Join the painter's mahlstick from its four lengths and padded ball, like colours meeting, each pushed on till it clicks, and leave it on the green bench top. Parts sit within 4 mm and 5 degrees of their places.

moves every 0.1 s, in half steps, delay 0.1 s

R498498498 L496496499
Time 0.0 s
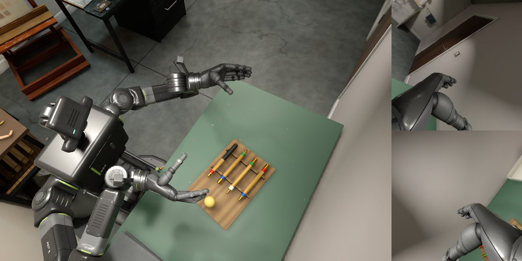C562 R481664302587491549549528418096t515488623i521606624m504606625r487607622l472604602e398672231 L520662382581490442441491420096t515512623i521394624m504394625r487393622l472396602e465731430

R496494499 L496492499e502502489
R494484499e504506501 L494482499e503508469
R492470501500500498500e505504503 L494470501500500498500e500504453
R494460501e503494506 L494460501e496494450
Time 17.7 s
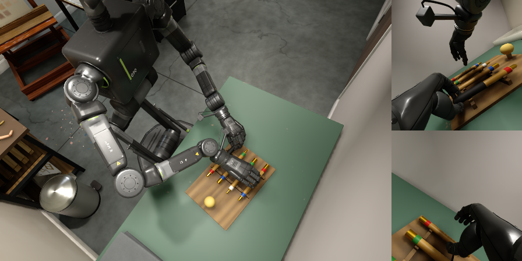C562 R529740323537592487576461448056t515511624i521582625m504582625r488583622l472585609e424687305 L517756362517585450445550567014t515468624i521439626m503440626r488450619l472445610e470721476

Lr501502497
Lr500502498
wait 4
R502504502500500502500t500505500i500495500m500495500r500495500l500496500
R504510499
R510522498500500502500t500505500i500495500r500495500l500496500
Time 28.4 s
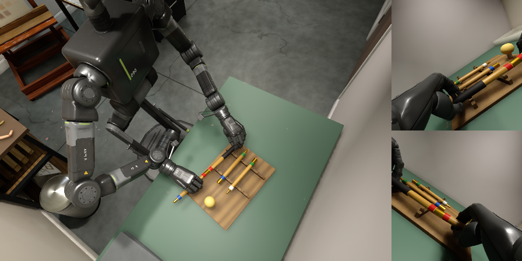C562 R476757320548585477569447451000t514548619i522551623m503550624r488547619l473552609e383690299 L517756362517585450445550567014t514468624i521438627m503439626r488452617l472445610e471721477

Rt507526485i497481491
Rt503514494i499489496m501495498
Rt500499500i500500499m501501500l500501500
Rt500499500i500500499m501502500r500502500l500502500
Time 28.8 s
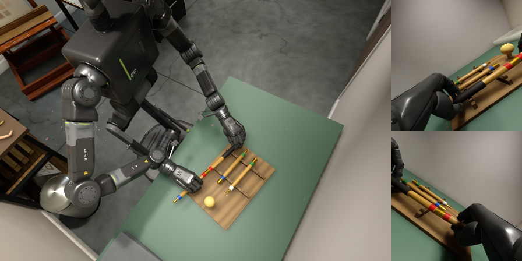C562 R476757320548585477569447451000t514548620i522552624m503549624r488546620l473551609e383690299 L517756362517585450445550567014t514468624i521438627m503439626r488452617l472445610e471721477

Rt500498500i500501499m500503500r500503500l500503500
Rt500498500i500501500m500503500r500504500l500503500
Rt500497500i500502500m500503500r500504500l500504500
Rt500487502i500509500m500509500r499512501l500509500
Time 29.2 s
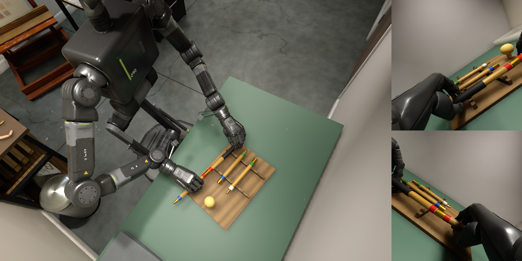C562 R476757320548585477570447451000t513544620i522555624m503553624r488551619l473555609e383690299 L517756362516585450445550567014t514468624i521438627m503439626r488452617l472445610e471721476

Rt501476503i500515501m500515501r499517502l499514501
Rt502472503i500516501m501515501r500514501l500516501
Rt502476501i499510501m501513501r500512501
Rt501493501r500508501l500507500
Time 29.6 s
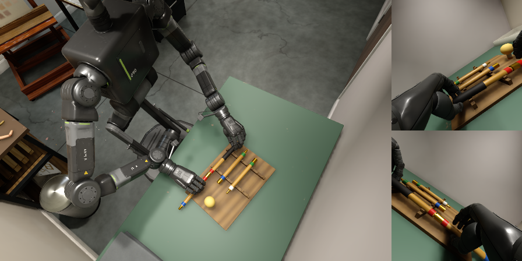C562 R476757320548584477569447451033t515522623i522570625m504568625r488566621l472571610e383690299 L517755362517585450445550567014t514468624i521438627m503439626r488452617l472445610e471721476

Rt500496501
R497500505
R495496505t500497501
R493490505t500497501
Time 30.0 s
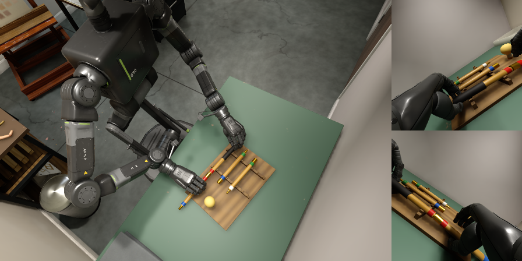C562 R476757320548585477569447451039t515519624i521572625m504573625r487573622l472575610e383690299 L517756362517585450445550567014t514468624i521438627m503439626r488452617l472445610e471721476

R491484506t500498501
R491480506t500502500
R491482506t500503500
R493484505t500503500
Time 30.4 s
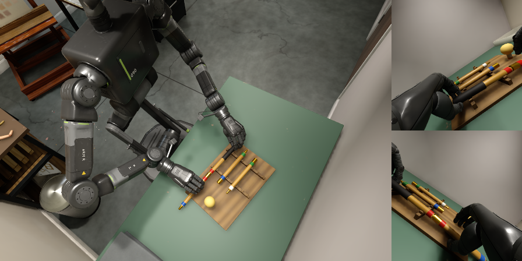C562 R474754321548585477570447451040t515518625i521572625m504573625r487573622l472575610e381688298 L517755362517585450445550567014t514468624i521438627m503439626r488452617l472445610e471721476

R497490505
R499494504
hold
hold
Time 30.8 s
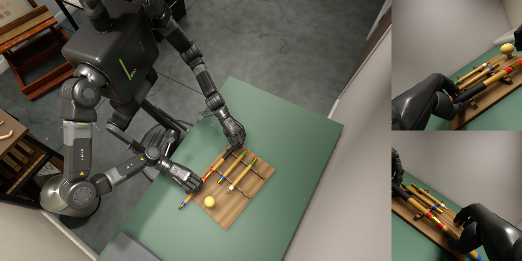C562 R473752321548585477570447451038t515520625i521572625m504573625r487573622l472575610e381687298 L517756362517585450445550567014t514468624i521438627m503440626r488452617l472445610e471721476

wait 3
L502500502
hold
hold
R500498500t500503500i500498500m500498500r500498500l500498500
Rt500505499m500499500 L502500502
R500498498t501514497i500493499m500497499
R498498498t500503499i500499500m500499500
